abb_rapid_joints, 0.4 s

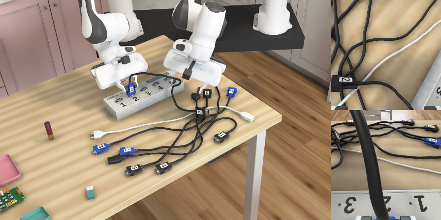R joints -23 30 31 117 128 19 -159, 689 -270 878, 69 47 -55, 56 -83 0, 30. L joints 39 49 -13 73 33 39 -6, 762 -61 928, 24 -36 -90, -32 -91 27, 80. Camera 2045 -56 1852, -78 -5 -63, -2 100 -6
T_ROB_R: MoveAbsJ [-23.0,29.9,31.0,117.3,127.8,19.4,-159.0], vmax, fine, tool0;
T_ROB_R: g_MoveTo 29.8;
T_ROB_L: MoveAbsJ [38.9,49.2,-12.9,73.2,32.5,38.7,-6.5], vmax, fine, tool0;
T_ROB_L: g_MoveTo 80.0;

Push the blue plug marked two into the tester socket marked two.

T_ROB_R: MoveAbsJ [-23.2,29.6,31.1,117.6,127.7,19.7,-158.8], vmax, fine, tool0;
T_ROB_R: g_MoveTo 0.4;
T_ROB_L: MoveAbsJ [41.8,59.7,-16.5,66.7,28.4,31.8,-12.0], vmax, fine, tool0;
